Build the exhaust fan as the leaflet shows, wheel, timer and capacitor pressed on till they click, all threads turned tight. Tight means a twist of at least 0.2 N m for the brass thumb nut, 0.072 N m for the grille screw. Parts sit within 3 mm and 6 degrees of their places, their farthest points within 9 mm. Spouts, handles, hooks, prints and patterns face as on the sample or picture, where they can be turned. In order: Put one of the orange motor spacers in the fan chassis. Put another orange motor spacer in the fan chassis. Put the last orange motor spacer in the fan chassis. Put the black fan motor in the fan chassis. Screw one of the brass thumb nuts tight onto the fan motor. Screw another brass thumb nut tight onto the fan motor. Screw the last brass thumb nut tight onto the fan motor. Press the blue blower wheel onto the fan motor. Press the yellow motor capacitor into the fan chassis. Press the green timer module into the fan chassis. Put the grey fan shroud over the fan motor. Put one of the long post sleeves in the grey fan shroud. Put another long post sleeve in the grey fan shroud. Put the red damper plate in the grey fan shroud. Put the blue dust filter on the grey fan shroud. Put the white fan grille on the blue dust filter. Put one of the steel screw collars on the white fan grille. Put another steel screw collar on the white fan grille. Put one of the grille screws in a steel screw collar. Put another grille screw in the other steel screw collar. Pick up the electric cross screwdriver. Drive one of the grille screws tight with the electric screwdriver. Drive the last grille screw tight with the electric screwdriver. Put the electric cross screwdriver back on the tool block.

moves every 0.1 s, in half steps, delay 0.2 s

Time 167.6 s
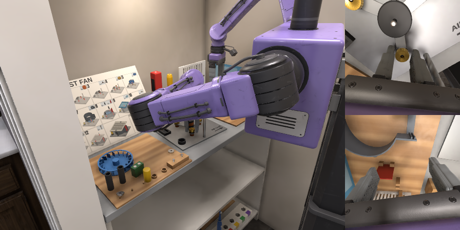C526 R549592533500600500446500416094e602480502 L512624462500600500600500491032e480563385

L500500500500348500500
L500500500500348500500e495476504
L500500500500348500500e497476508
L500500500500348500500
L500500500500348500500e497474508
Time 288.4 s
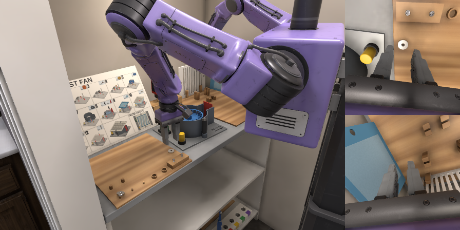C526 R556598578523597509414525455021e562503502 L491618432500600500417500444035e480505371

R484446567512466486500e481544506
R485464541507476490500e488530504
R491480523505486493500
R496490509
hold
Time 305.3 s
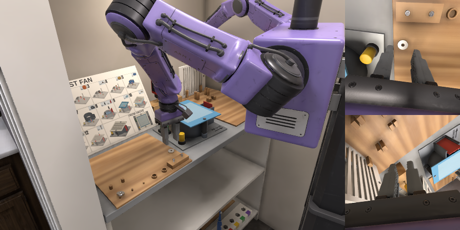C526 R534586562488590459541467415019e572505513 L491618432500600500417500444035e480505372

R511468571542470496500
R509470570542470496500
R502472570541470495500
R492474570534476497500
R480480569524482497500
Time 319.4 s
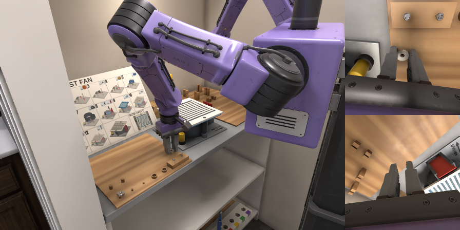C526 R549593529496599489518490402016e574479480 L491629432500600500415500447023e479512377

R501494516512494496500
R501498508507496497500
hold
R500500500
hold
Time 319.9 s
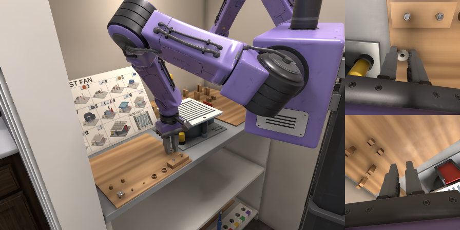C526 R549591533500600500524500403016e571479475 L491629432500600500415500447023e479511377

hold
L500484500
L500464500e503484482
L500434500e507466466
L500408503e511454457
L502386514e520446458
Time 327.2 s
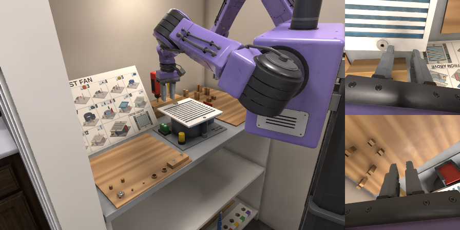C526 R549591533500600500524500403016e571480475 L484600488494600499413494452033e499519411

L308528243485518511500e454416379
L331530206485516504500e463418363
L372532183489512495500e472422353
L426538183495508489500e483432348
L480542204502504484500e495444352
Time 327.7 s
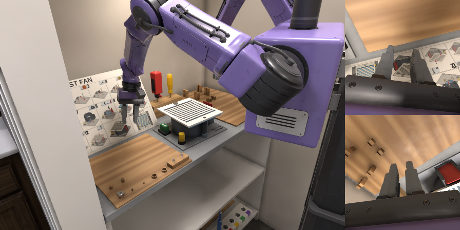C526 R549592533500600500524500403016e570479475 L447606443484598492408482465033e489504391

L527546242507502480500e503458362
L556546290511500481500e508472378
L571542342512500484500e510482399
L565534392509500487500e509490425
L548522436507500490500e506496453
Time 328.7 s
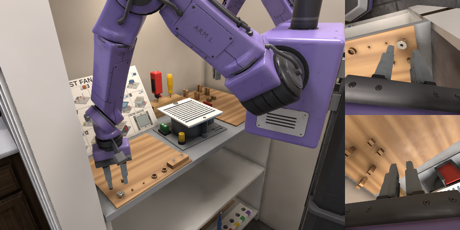C526 R549591533500600500524500403016e570480475 L453618379500600500406500467033e488492351

L500502500497504500500
L502504501494508501500
L500506503490516500500
L502508504486522500500
L502510504480528498500
L503512502477534498500
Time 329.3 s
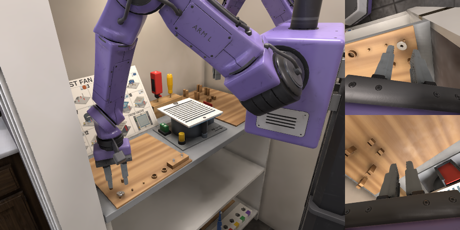C526 R549591533500600500524500403016e570480475 L453618379500600497404499472033e488492353

L502514504475538497500
L502514504474538499500
L501514506474538499500
L504514505474538499500
L502512504477536498500
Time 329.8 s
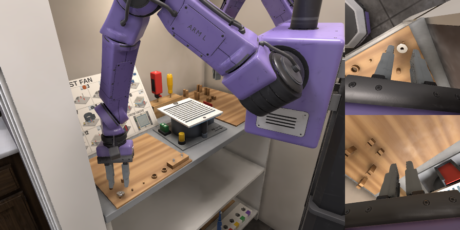C526 R549591533500600500524500403016e570480475 L454621380499598481400498496033e487493364

L500512503480532498500
L500520497484524498500
L497528493
L500532490496508499500
L497528490
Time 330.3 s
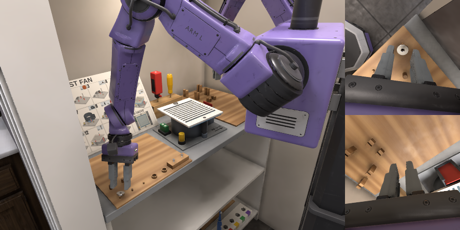C526 R549591533500600500524500403016e570480475 L454624380494594467402500518033e487496375

hold
L500510497
L501504498
L501502498500500500467
hold
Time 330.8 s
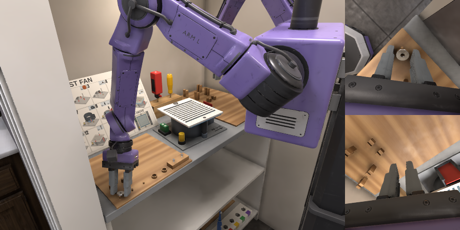C526 R549591533500600500524500403016e570480475 L453628379493594467402500520033e485500378

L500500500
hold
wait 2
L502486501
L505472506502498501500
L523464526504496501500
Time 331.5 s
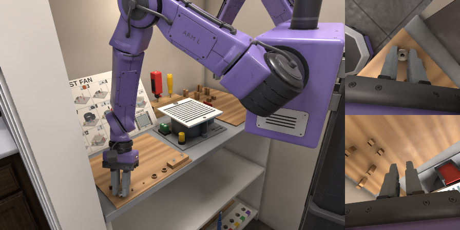C526 R549591533500600500524500403016e570480475 L454629379493594466402500520021e485500378

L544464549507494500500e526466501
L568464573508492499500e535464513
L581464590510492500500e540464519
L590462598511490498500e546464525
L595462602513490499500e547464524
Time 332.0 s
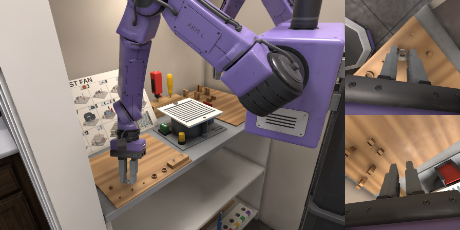C526 R549591533500600500524500403016e570480475 L461622386494595470401499517022e490494378

L596462603514490498500e547468524
L595462604514490498500
L593462603514490498500
L595462604514490498500
L595462604514490498500
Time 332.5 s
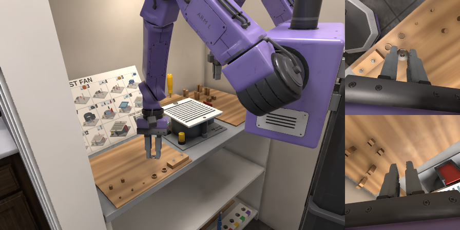C526 R549591533500600500524500403016e570480475 L479614407496597478401498510021e499487383

L595462604514490498500
L595462604514490498500
L595460604514490498500
L594460606514490498500
L594460606514490498500
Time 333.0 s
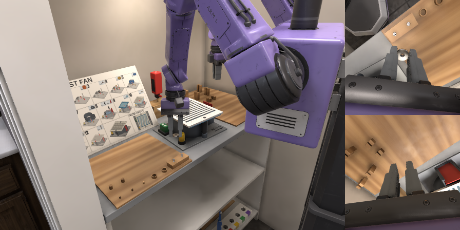C526 R549591533500600500524500403016e570480475 L498607427498599486400498503021e510483389

L594460606514490498500
L593462603514490498500e531502525
L586468593511490498500e511510523
L574478582511492498500e495516521
L551496559508494499500e492516521
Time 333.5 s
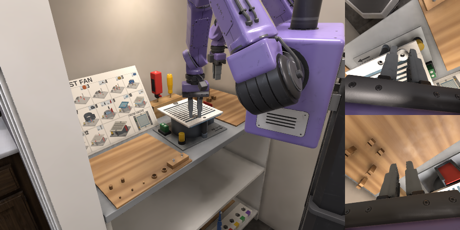C526 R549591533500600500524500403016e570480475 L516599448499600495400499496021e519481394

L531510536508496499500
L514514518
hold
L502504501
hold
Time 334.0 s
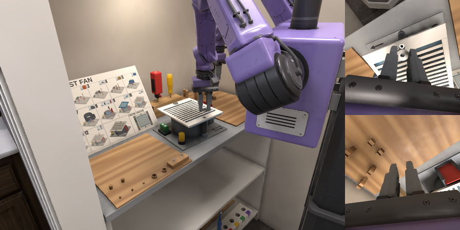C526 R549591533500600500524500403016e570479475 L525599457500600500400500493021e519484398

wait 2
L500502500
L500506500
L500512500
L500514500
L500516500
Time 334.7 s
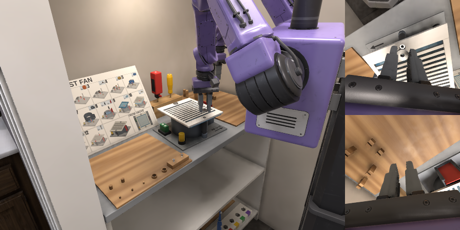C526 R549591533500600500524500403016e570479475 L525599457500600500400500493021e519485399

L500516500
L500516500e491510506
L500514500e487512505
L502514501e487512505
L500516500e488512506
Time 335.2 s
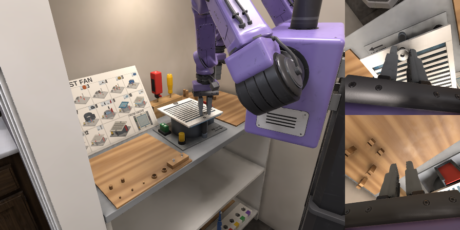C526 R549591533500600500524500403016e570479475 L525603457500600500400500493021e519486400

L500516500e490512507
L500516500e490512507
L500514500e488510506
L500510500e492508504
L500506500
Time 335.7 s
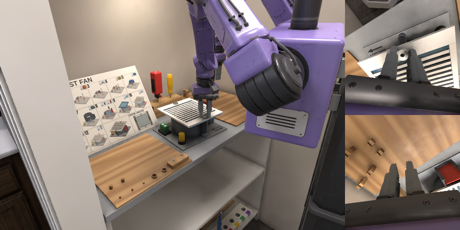C526 R549591533500600500524500403016e571480475 L525606457500600500400500493021e516489402

hold
hold
L500502500500500500510
hold
hold
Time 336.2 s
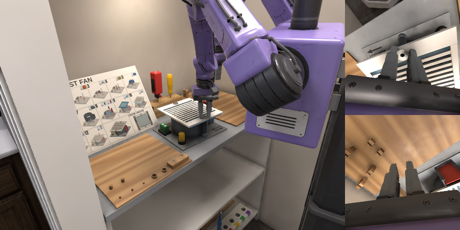C526 R549591533500600500524500403016e570480475 L525607458500600500400500493024e515489402

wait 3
L500486500
L498472496
L486462478
L470464452
L452478422
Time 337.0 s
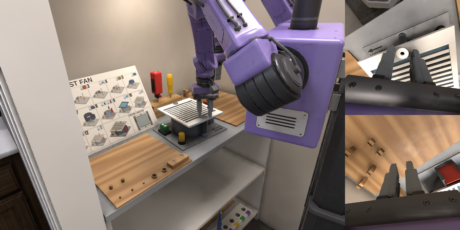C526 R549592533500600500524500403016e570480475 L525605457500600500400500493031e515489401

L437492399500502500497
L429502383
L425508378500502500497e459478412
L426514376
L430524381497502500497
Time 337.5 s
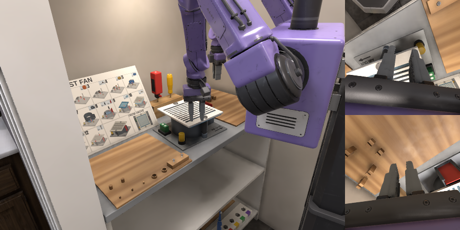C526 R549591533500600500524500403016e571480475 L514601441500600501400500493025e511482388

L443544401497502500500
L458560428
L476562458
L488552479
L495532494
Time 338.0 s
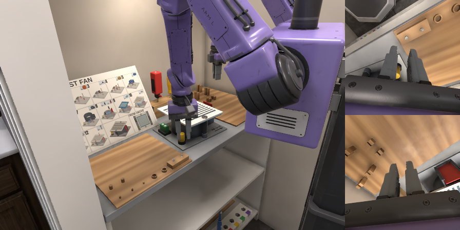C526 R549591533500600500524500403016e570480475 L502609421500600500400500495022e504481377

hold
L498506499
hold
hold
L500500500500502500500
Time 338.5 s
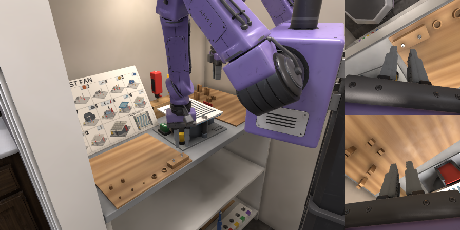C526 R549591533500600500524500403016e570480475 L501614419500600500400500495022e502484382

hold
hold
hold
L500514500
L500528500
L500544500
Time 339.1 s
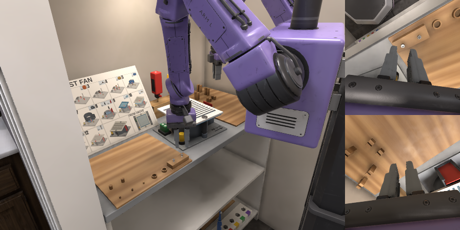C526 R549591533500600500524500403016e570480475 L501614419500600500400500495022e502484382

L502552501
L500550500
L500542500
hold
hold
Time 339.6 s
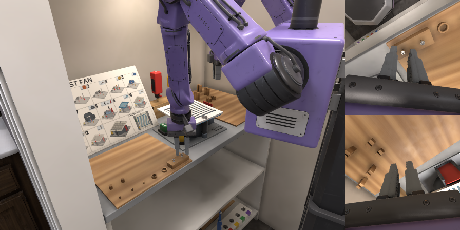C526 R549591533500600500524500403016e570480475 L501623419500600500400500495022e502489389

L500504500
L500502500500500500478
hold
L500500500
hold
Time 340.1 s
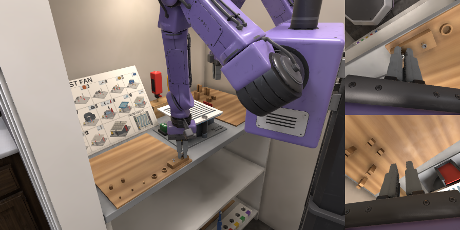C526 R549591533500600500524500403016e570480475 L501625419500600500400500495008e502491393

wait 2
L500484500
L500464500
L500430500e498460427
L499406502e500450404
L499386519500498500500e504452397
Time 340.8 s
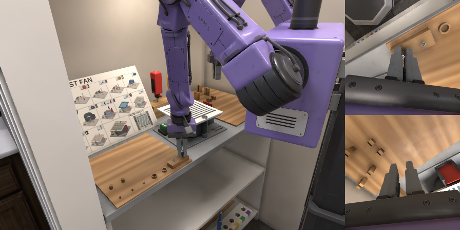C526 R549592533500600500524500403016e570480475 L501622419500600500400500495008e502489391

L499382543e507462414
L495406583500498500500e503486468
L493436617
L491466641500498500500
L491480651
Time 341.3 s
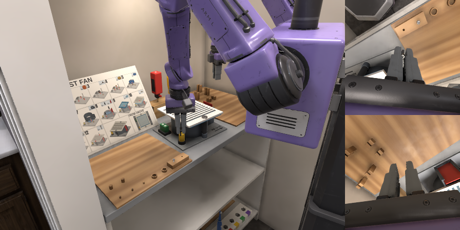C526 R549591533500600500524500403016e570480475 L500602427500600500400500494008e503481374

L491486653
L491486653501498498500
L491488653
L493488655503498500500
L490488655
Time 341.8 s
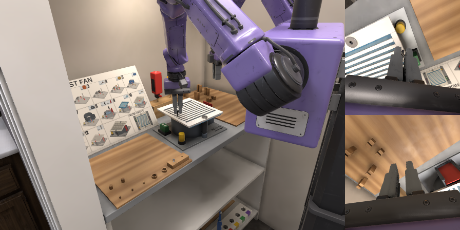C526 R549591533500600500524500403016e570480475 L498598456500600499400500493008e503488390

L491488653502498501500e515590592
L491490643e511604584
L494496626e508612572
L493510589e504596550
L496522554e500574532
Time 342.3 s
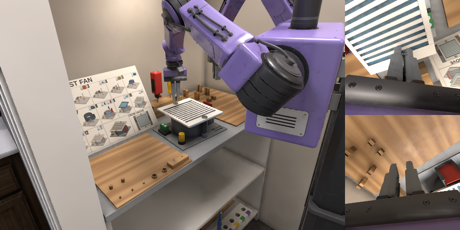C526 R549591533500600500524500403016e570479475 L497595486501600499400500492008e505505408

L497522525e495546514
L499514509502498501500
hold
hold
hold
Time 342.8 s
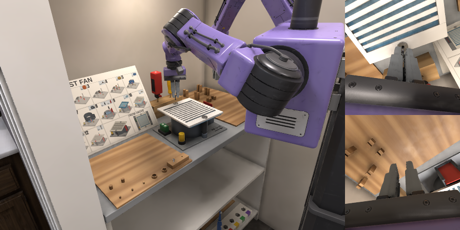C526 R549591533500600500524500403016e570480475 L496598495500600500400500492008e505519416

hold
L500504500
L498508499
L498512499
L498514499
L500514500e493514500
L500514500e491516499
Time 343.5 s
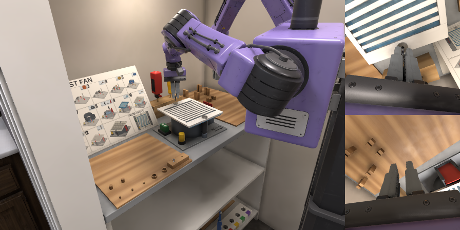C526 R549591533500600500524500403016e570480475 L496599495500600500400500491008e505520416

L500514500e491516499
L500516500
L500516500
L500516500
L500516500
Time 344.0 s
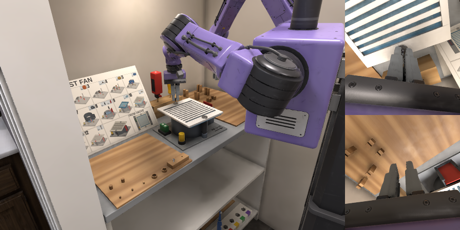C526 R549591533500600500524500403016e571480475 L496602495500600500400500491008e503522416

L500516500
L500514500
hold
hold
hold
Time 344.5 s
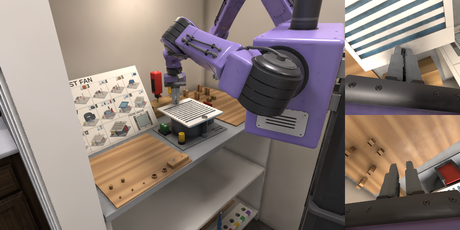C526 R549591533500600500524500403016e571480475 L496605495500600500400500491008e503524416

hold
hold
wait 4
L500500500500500500510
hold
hold
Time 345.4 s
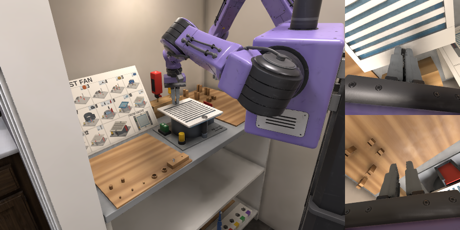C526 R549591533500600500524500403016e571480475 L496606495500600500400500491013e503525416

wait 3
L500484500
L499470494
L500460473500502500500
L498464444
L498478410
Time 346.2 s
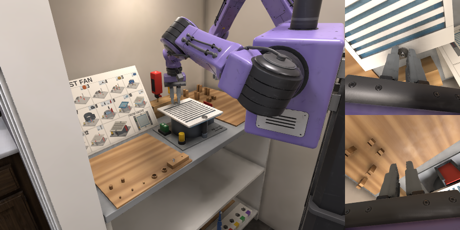C526 R549591533500600500524500403016e571480475 L496604495500600500400500491018e503523416

L497494380500502500500
L498506361e448422401
L497512353498504499500
L498514351
L498514351498504499500
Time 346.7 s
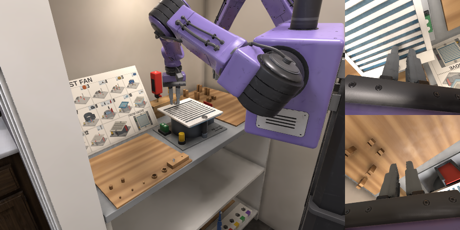C526 R549591533500600500524500403016e571480475 L495600479499600500400499492018e496508403

L499514350e474454395
L499514350498504499503
L499514350
L496514350498504499500
L495516352e493476389
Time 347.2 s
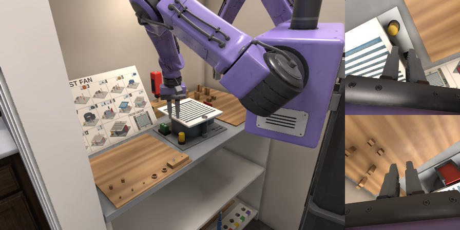C526 R549592533500600500524500403016e570480475 L494603449500600501400500495021e489497382

L497518356e496484389
L499530374498502499500e495494410
L501542398498504499500e493504441
L500548434e489510477
L501546464e489514502
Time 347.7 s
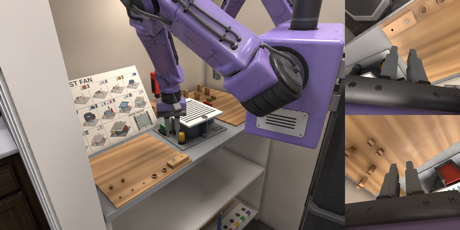C526 R549591533500600500524500403016e571480475 L493606421500600501400500496021e487493361

L500532486e492510511
Le496506509
hold
hold
hold
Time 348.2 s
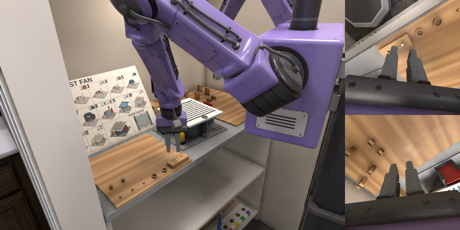C526 R549592533500600500524500403016e571480475 L493614412501600500400501498021e486495359

hold
L500514500
L500528500
L500544500
L500554500
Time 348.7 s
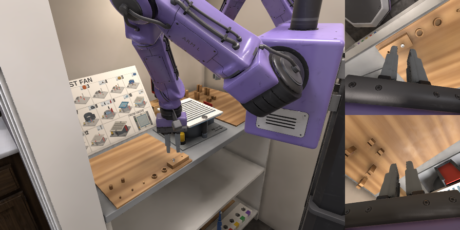C526 R549591533500600500524500403016e571480475 L493614412500600500400500498021e485495359

L500550500e485526538
L500542500e488522531
L500526500502500501500e493514517
Le497508508
hold
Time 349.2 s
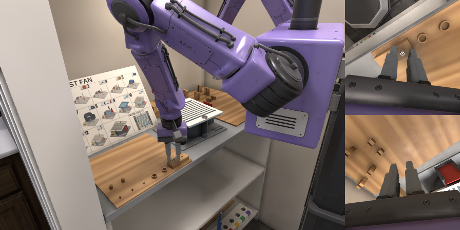C526 R549591533500600500524500403016e571480475 L493624412501600500400501498021e483499366

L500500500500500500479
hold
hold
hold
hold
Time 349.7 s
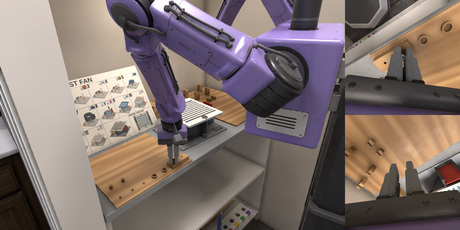C526 R549591533500600500524500403016e571480475 L493625412500600500400500498008e482500367

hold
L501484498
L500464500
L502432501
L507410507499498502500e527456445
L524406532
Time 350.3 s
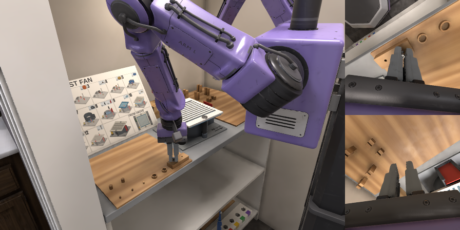C526 R549591533500600500524500403016e571480475 L493622412500600500400500498008e483499366

L546414562500496500500
L564432592
L576448611e532480582
L583458618500498500500e533488595
L586464620501498498500
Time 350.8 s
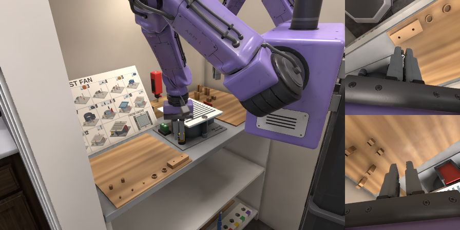C526 R549591533500600500524500403016e571480475 L500606422499600500400499496008e489491363

L586464620501496498500
L587466619
L580470611e542508586
L571478597501498498500e535514574
L551496570
